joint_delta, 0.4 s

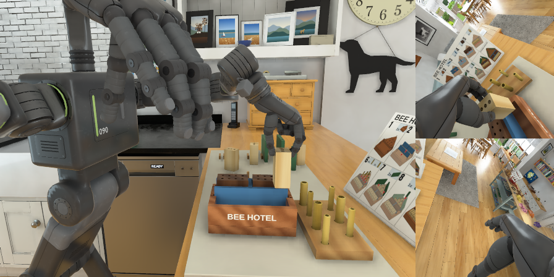R joints 118 71 -82 95 -100 94 -146, 457 -438 365, 0 0 -100, 97 -24 0, 96, tips 15 -12 123, 21 106 124, 4 106 125, -13 107 122, -28 104 102. L joints 93 6 -78 78 51 -103 70, 548 -4 221, -4 17 -98, -99 -16 1, 29, tips 17 -27 127, 21 -71 127, 4 -70 129, -10 -40 67, -21 -39 60. Torso joints 374. Base. Camera 595 -672 404, -32 92 -23, 95 32 -2

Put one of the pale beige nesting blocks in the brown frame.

L500486490486496489498485t501466489i499515497m501517494r500500500l499500500 B500500500
